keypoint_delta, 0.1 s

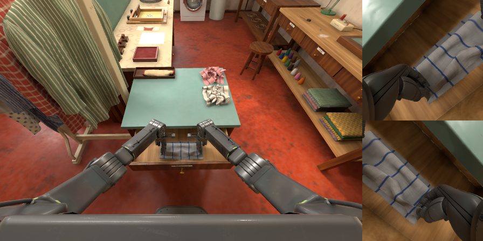R 106 773 335, 1 79 -61, -1 61 79, 0, tips 15 36 103, 20 47 105, 5 45 104, -8 35 48, -19 35 44. L -103 772 334, 1 79 -61, 1 -61 -79, 0, tips 16 -36 104, 21 -47 106, 5 -41 103, -8 -35 48, -18 -35 44. Base. Head 0 54. Camera 1490, 0 82 58, 100 0 0

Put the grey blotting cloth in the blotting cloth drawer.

R500499496500491489500508511t498487501i500508500m500511501r500499507l500498504 L501498497498493490498506506t497511501i499494500m500487503r500502506l501502505 B500500500 E501500
